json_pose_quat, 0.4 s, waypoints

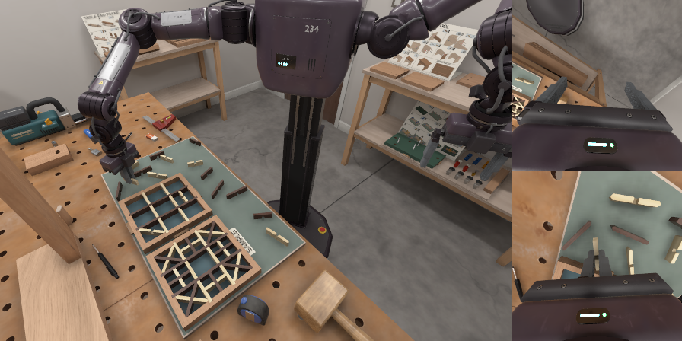R 471 -478 61, 0 0 -100, -100 1 0, 7. L 329 432 291, 0 0 -100, 0 100 0, 110. Base. Camera 906 192 702, -67 -29 -68, -38 92 -2
{"right": {"position": [0.471, -0.478, 0.061], "rotation": [0.000, -0.703, 0.711, -0.001], "gripper": 0.007}, "left": {"position": [0.329, 0.432, 0.291], "rotation": [0.001, 0.000, -1.000, 0.000], "gripper": 0.110}, "base": [0.000, 0.000, 0.000]}

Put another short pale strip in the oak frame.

{"right": {"position": [0.546, -0.379, 0.072], "rotation": [-0.001, -0.576, 0.817, 0.000], "gripper": 0.000}, "left": {"position": [0.330, 0.432, 0.291], "rotation": [0.001, 0.000, -1.000, 0.001]}}
